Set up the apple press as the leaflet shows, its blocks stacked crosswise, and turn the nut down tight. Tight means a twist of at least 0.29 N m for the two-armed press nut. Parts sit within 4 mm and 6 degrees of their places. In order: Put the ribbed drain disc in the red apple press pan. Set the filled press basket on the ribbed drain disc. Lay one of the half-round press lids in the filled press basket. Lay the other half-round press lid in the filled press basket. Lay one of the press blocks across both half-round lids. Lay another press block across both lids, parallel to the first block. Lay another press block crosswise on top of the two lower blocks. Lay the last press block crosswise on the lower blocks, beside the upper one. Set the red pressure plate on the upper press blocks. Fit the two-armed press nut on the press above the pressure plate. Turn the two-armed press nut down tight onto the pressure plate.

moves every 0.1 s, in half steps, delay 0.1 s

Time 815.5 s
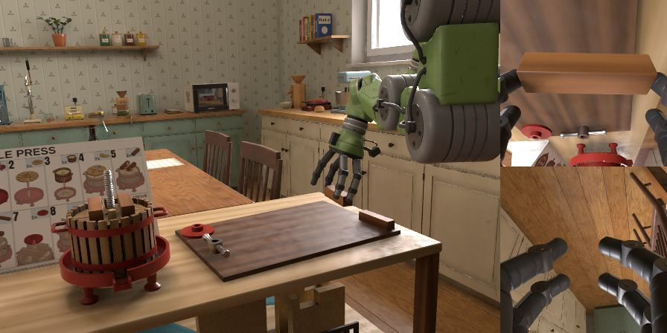C512 R624536589493591541401499485026t519479646i518521646m482521647r482479646e638513496 L542570503463593493519501402103t519562645i518442646m482432647r482568646e566517428

L403454455498532501500
L403456455498532501500
L401458456498532501500
L401458456499532503500
L400460454501532502500
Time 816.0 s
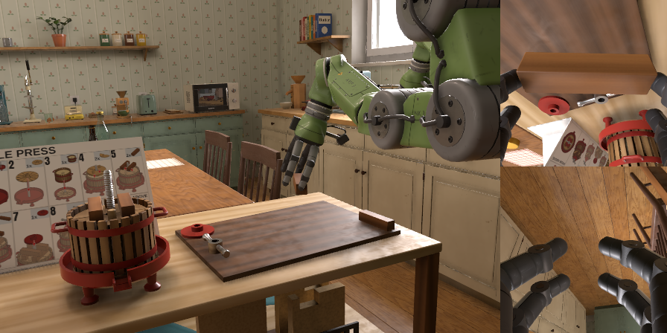C512 R624536589493591541401499485026t519479646i518521646m482521647r482479646e638513496 L517559493462592504490500401103t519562645i518442646m482432647r482568646e560523418

L402462453501534502500
L401464452498534501500
L401464452498534501500
L400468450501534502500
L400470450501534502500
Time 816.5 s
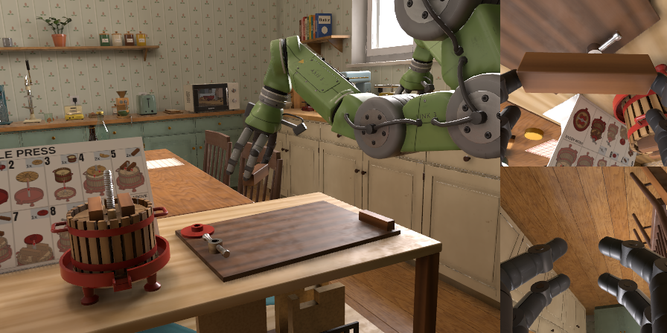C512 R624536589493591541401499485026t519479646i518521646m482521647r482479646e638513496 L491550481465592515461501408103t519562645i518442646m482432647r482568646e552523413

L401474447499534503500
L401476447498534501500
L399478446500536500500
L399478446501536502500
L400480445501536502500
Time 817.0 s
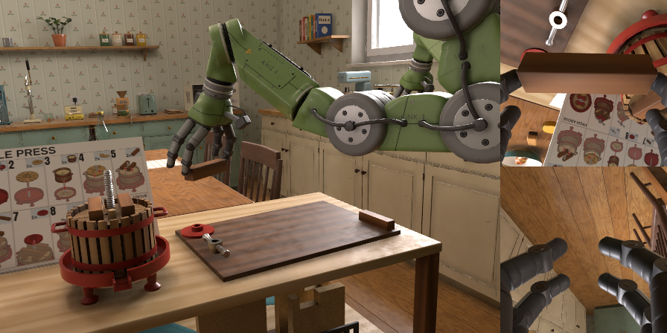C512 R624536589493591541401499485026t519479646i518521646m482521647r482479646e638513496 L466544469472592526434501425103t519562645i518442646m482432647r482568646e538520413

L401482447499534503500
L399484448499534503500
L399490451501536502500
L399502455501536502500
L405514463501532502500
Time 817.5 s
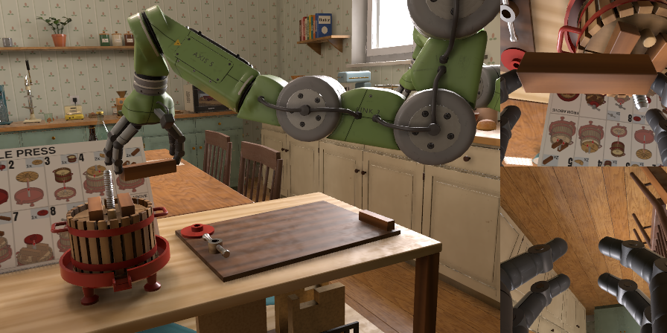C512 R624536589493591541401500485026t519479646i518521646m482521647r482479646e638513496 L440540456481592534414501449103t519562645i518442646m482432647r482568646e516512411

L428524478499524503500
L456524493499514503500
L483516502
Le481538507
hold
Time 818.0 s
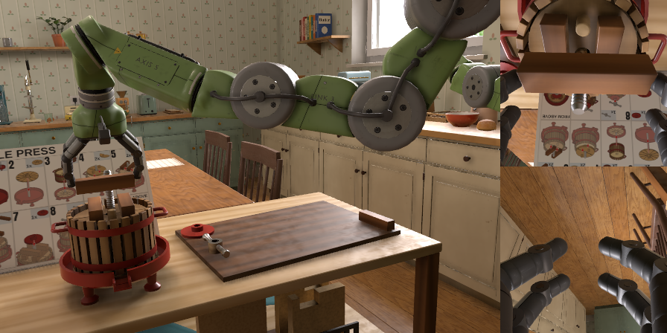C512 R623536589494591541401500485026t519479646i518521646m482521647r482479646e638513495 L426545452486592536407501463103t519562645i518442646m482432647r482568646e506509410

L504498500
Le485534505
hold
L503500501
L504500503
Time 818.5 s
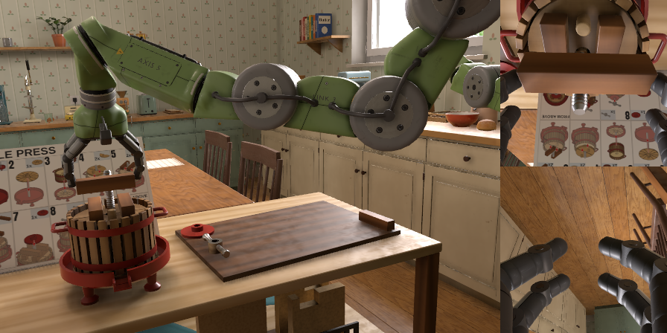C512 R623536589494591541401500485026t519479646i518521646m482521647r482479646e638513495 L426545452485592536407500463103t519562645i518442646m482432647r482568646e507510410

hold
hold
hold
L507508501500502500500
L508518503501504502500
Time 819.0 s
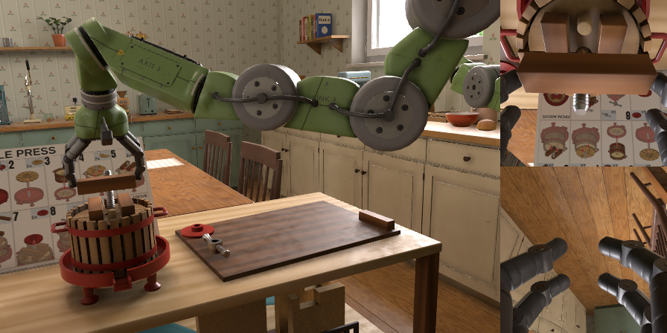C512 R624536589494591541401500485026t519479646i518521646m482521647r482479646e638513495 L426546453486592536407500463103t519562645i518442646m482432647r482568646e507510411

L508528503
L504528500
L502524499
L502516499
hold
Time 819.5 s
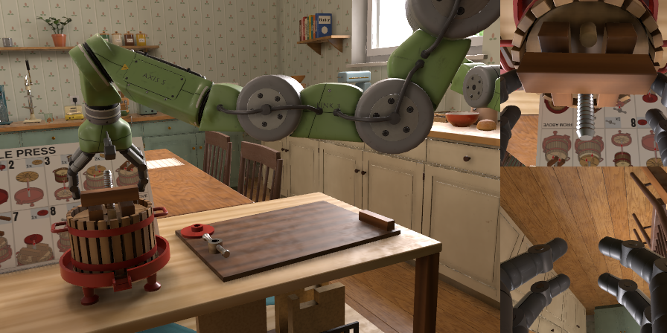C512 R623536589494591541401500485026t519479646i518521646m482521647r482479646e638513495 L427553454486592537407500464103t519562645i518442646m482432647r482568646e508514410

L504502498
hold
hold
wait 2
L501496497
hold
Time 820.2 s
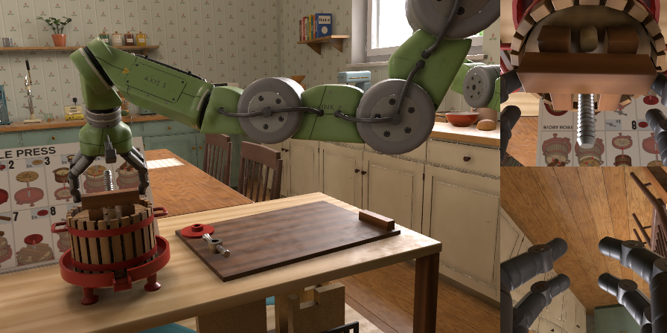C512 R623536589494591541401500485026t519479646i518521646m482521647r482479646e638513495 L427553454485592537407500464103t519562645i518442646m482432647r482568646e509515410

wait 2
Lt500499501i500501500
Lt500501500i500500501
Li500499500m500499500r500501500
Lt500501500i500499500m500498500r500502500
Lt500502500i500498500m500497500r500503500
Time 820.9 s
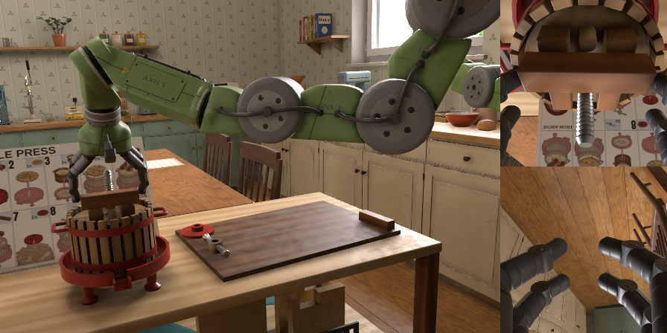C512 R624536589494591541401500485026t519479646i518521646m482521647r482479646e638513495 L427553453485592537407499464108t519564645i518440646m482430647r482570646e508515410

Lt500503500i500497500m500497500r500503500
Lt500504500i500496500
Lt500503501i500492500m500501500r500499500
Lm500502500r500497500
Lt499500501i500496500m500503500r500497500
Lr500498500
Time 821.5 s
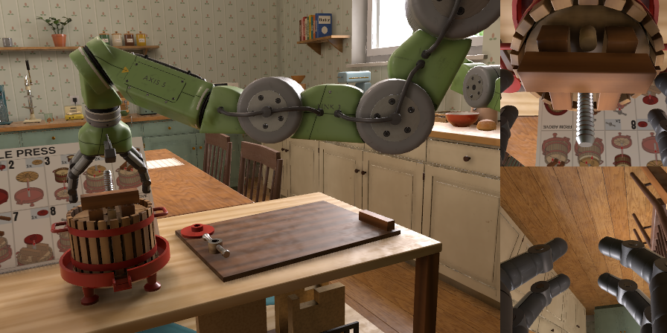C512 R624536589494591541401500485026t519479646i518521646m482521647r482479646e638513495 L427553453485592537407499464121t518568646i518431646m482431647r482569646e508515410

hold
L504488498
L504472495
L515452495500502500500
L532438497499506498500
L558440509497514499500
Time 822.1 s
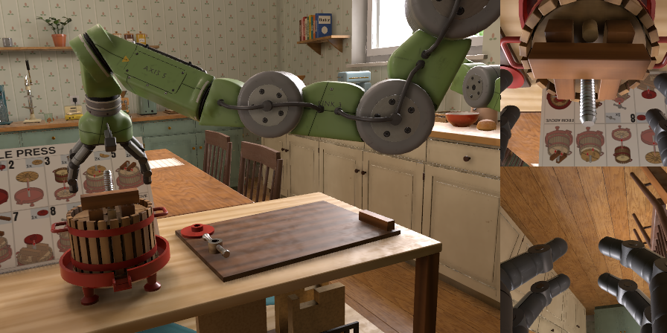C512 R623536589494591541401500485026t519479646i518521646m482521647r482479646e638513495 L430545453486592537406500466121t518568646i518431646m482432647r482568647e510511410

L584454524495522498500
L602478538493526499500
L609498546494530496500
L607514547495530496500
L605522548495530496500
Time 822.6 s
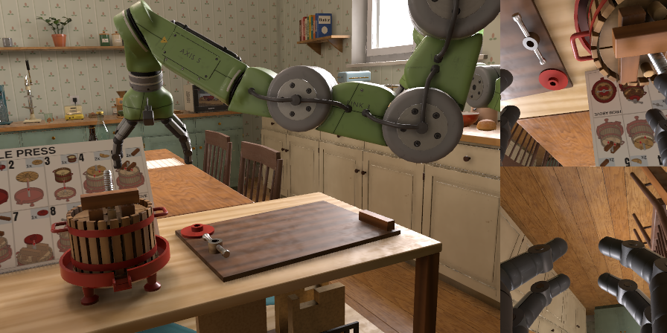C512 R624536589494591541401500485026t519479646i518521646m482521647r482479646e638513496 L454540462494594534401499487121t518568646i518431646m482432647r482568647e523512413

L606530549495530496500
L604532550495532496500
L603532548498532496500
L603532548498530496500
L603534548498530496500
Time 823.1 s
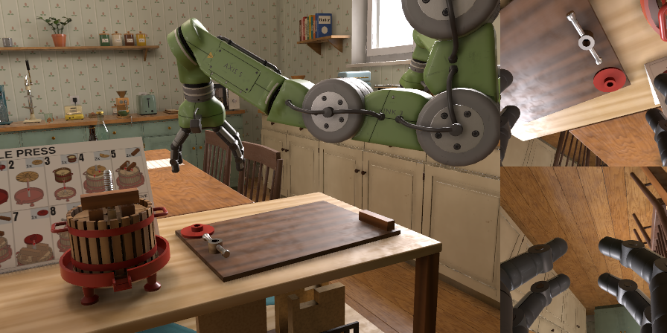C512 R624536589494591541401500485026t519479646i518521646m482521647r482479646e638513496 L480548474504595532401500513121t518568646i518431646m482432647r482568647e537517414

L601534549500530496500
L601532548500530496500
L601532548502530495500
L602532547503530496500
L602532547503530496500
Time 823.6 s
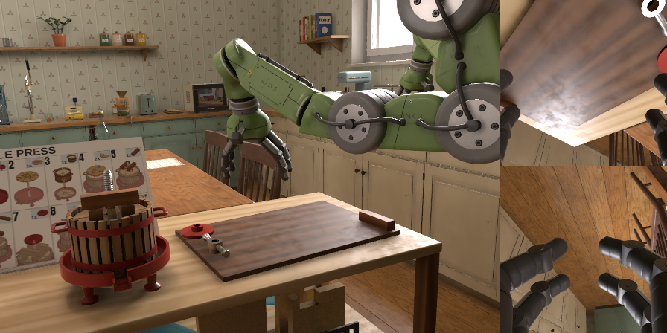C512 R624536589494591541401500485026t519479646i518521646m482521647r482479646e638513496 L506557487515595529408503538121t518568646i518431646m482432647r482568647e547522416

L601532545503528496500
L601532545503528496500
L600532543504528495500
L600532543504530495500
L600532543506530495500
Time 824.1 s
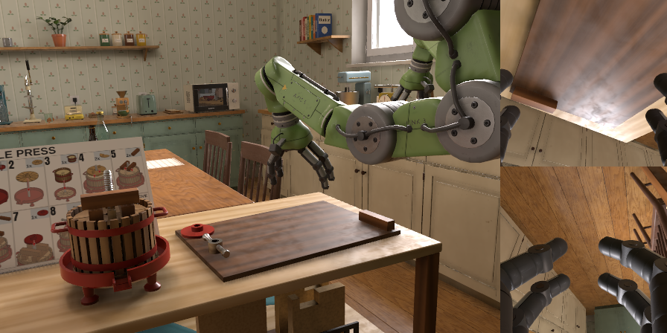C512 R624536589494591541401500485026t519479646i518521646m482521647r482479646e638513496 L533565499524594526420504560121t518568646i518431646m482432647r482568647e554527418

L601532545506528495500
L600532543506528495500
L602532542506528495500
L600532541508528494500
L600536541508526494500
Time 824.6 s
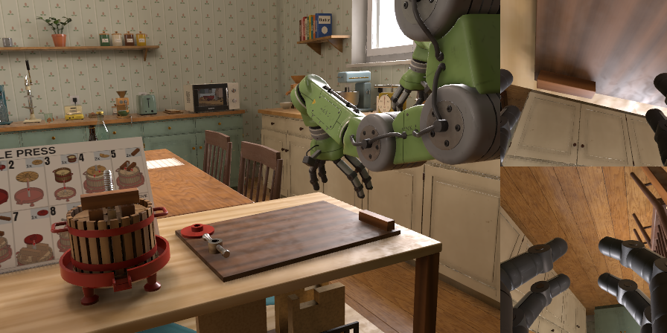C512 R624536590494591541401500485026t519479646i518521646m482521647r482479646e638513496 L559574511534591523438503579121t518568646i518431646m482432647r482568647e559532423

L597542540508524494500
L592548539509524495500
L574546532509518495500
L549542522507512496500
L525528510
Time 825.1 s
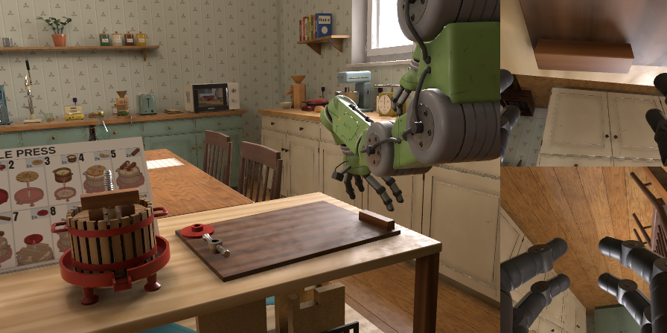C512 R624536590494591541401500485026t519479646i518521646m482521647r482479646e638513496 L580585520541589521454501589121t518568646i518431646m482432647r482568647e563536430

Le500532509
hold
hold
L499500498
L500508500
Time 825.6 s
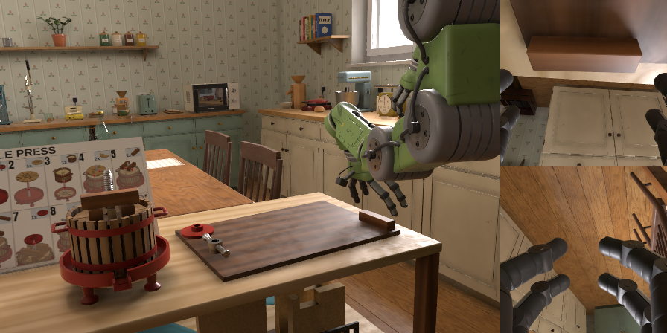C512 R624536589493591541401500485026t519479646i518521646m482521647r482479646e638513496 L581587520542588521454500589121t518568646i518431646m482432647r482568647e563538430

L501524502
L504534503
L505536502
L504526500
hold
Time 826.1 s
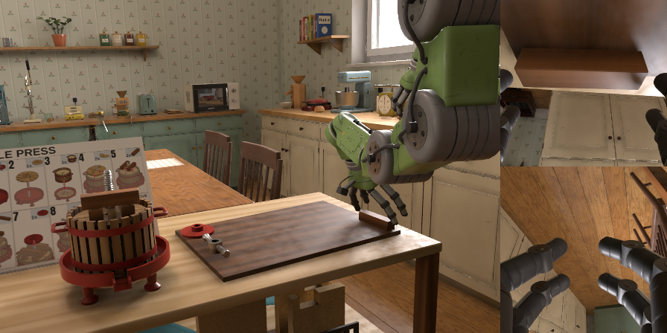C512 R624536590493591541401500485026t519479646i518521646m482521647r482479646e638513496 L582594521542588521454500589121t518568646i518431646m482432647r482568647e563540431

hold
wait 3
L498500496
hold
hold
hold
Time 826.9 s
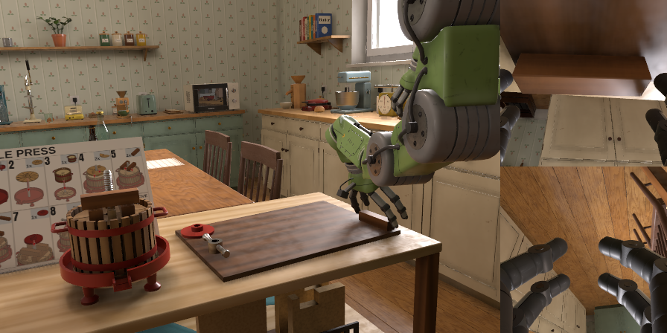C512 R624536590493591541401500485026t519479646i518521646m482521647r482479646e638513496 L582595521542588521454500589121t518568646i518431646m482432647r482568647e563540431

Lt500493500i500507501
hold
Li500507501
Lt500498500i500506500
Li500506500
hold
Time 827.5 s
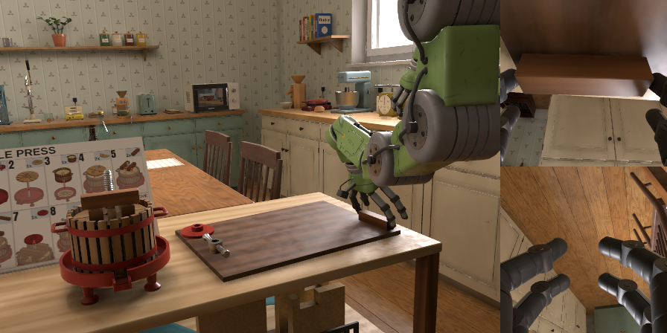C512 R624536590493591541401500485026t519479646i518521646m482521647r482479646e638513496 L582595521542588521454500589105t518562646i518440647m482432647r482568647e563540431

Lt500496500i500506500
Lt501493500i500506500
Lt501492500i500507500
Lt501491500i500509500
Lt500490500i500512501
Lt499489501i500515501
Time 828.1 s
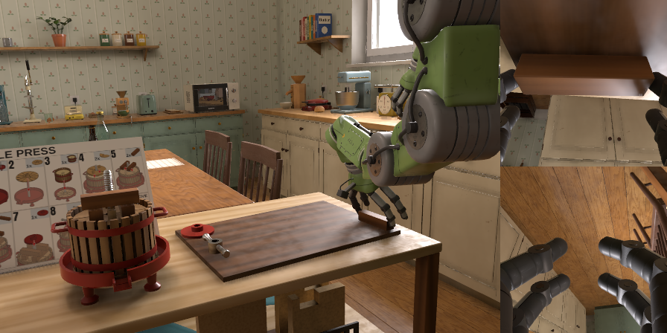C512 R624536590493591541401500485026t519479646i518521646m482521647r482479646e638513496 L582595521542588521454500589103t519560646i518440646m482432647r482568647e563540431

L499494498
L499478498
L494460496500498500500
L474440489500492500500
L450428481500486500500
